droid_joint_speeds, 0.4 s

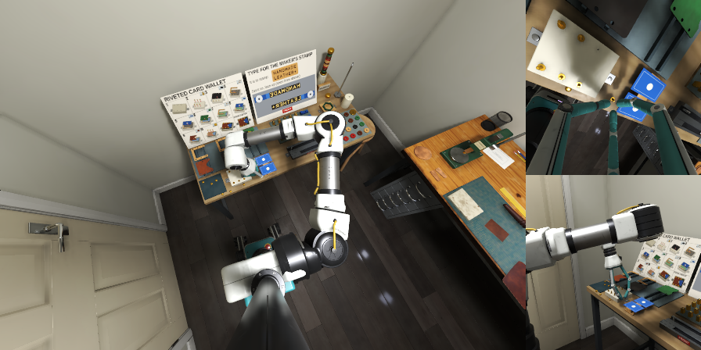R joints 107 28 -108 108 -92 91 -18, 462 -101 49, 8 -30 -95, 10 -95 30, 14, tips 0 -13 200, 12 7 200, -12 7 200. Torso joints 290. Camera 106 -22 969, 34 -11 -93, -30 -95 0

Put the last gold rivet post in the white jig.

[-0.03, -0.02, -0.02, -0.06, 0.02, 0.01, -0.05, 0.92, 0.000, 0.000, 0.000, 0.000, 0.000, 0.000, 0.000, 0.000, 0.000, 0.000]
